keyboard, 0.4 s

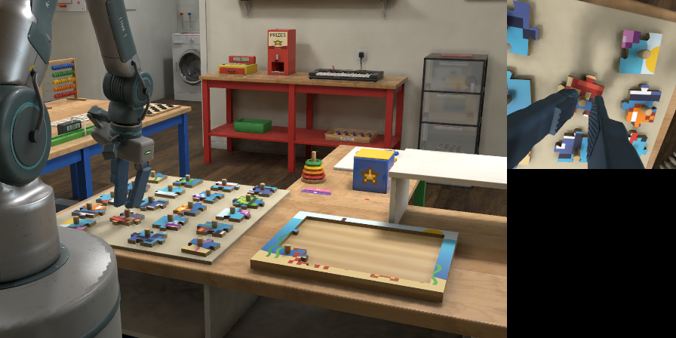R -280 410 1213, -12 99 7, -85 -14 51, 19. Base. Camera 461, 0 27 96, 100 0 0

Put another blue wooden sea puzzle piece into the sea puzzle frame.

> d2 f4
